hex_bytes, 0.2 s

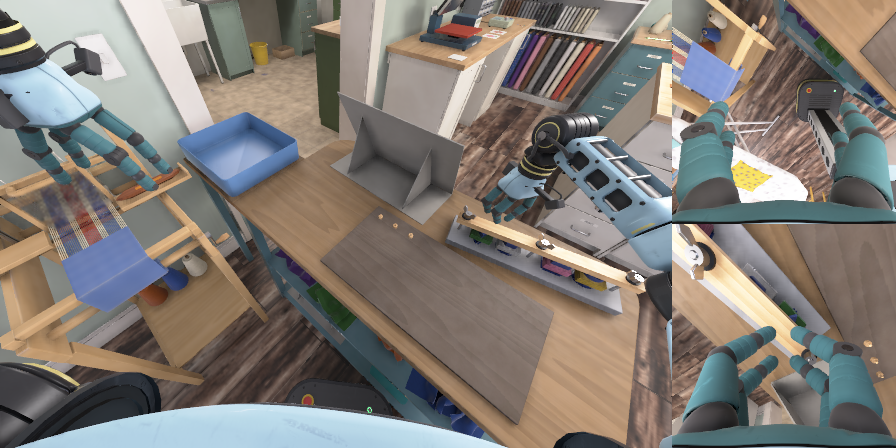R 418 451 393, 1 100 -1, -97 0 -25, 14, tips 19 -16 131, 19 14 130, -19 14 130, -19 -14 130. L -324 216 270, 0 100 0, 99 0 -11, 112, tips 19 66 131, 19 -66 131, -19 -66 131, -19 66 131. Base. Camera 579, 0 78 62, 100 0 0

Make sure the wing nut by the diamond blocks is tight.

7018E681D8097F0799D68800800800800800800800800800800800800800800800800800800000800800800800800800800800800800800800800800800
